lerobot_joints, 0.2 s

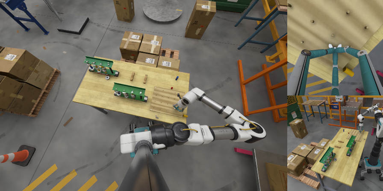R joints 76 101 -95 133 -102 74 -40, 247 -374 40, 0 0 -100, -27 -96 0, 0, tips 0 -6 199, 6 3 200, -4 3 200. Torso joints 401. Base. Camera 41 -18 1040, 36 -4 -93, -13 -99 -1
{"j1.pos": 76.4, "j2.pos": 101.1, "j3.pos": -95.4, "j4.pos": 133.2, "j5.pos": -101.9, "j6.pos": 74.0, "j7.pos": -40.5, "grip.pos": 0, "thumb_x.pos": 0.0, "thumb_y.pos": -5.6, "thumb_z.pos": 199.3, "index_x.pos": 5.5, "index_y.pos": 2.8, "index_z.pos": 199.6, "middle_x.pos": -4.1, "middle_y.pos": 3.0, "middle_z.pos": 200.1, "t1.pos": 401.1, "forward.pos": 0.0, "left.pos": 0.0, "turn_left.pos": 0.0}

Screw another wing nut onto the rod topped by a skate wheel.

{"j1.pos": 75.9, "j2.pos": 101.6, "j3.pos": -96.0, "j4.pos": 133.5, "j5.pos": -102.6, "j6.pos": 73.1, "j7.pos": -40.5, "grip.pos": 0, "thumb_x.pos": 0.0, "thumb_y.pos": -0.9, "thumb_z.pos": 197.8, "index_x.pos": -0.7, "index_y.pos": -0.6, "index_z.pos": 197.0, "middle_x.pos": 1.9, "middle_y.pos": 0.0, "middle_z.pos": 197.1, "t1.pos": 401.1, "forward.pos": -0.2, "left.pos": 0.0, "turn_left.pos": 0.0}
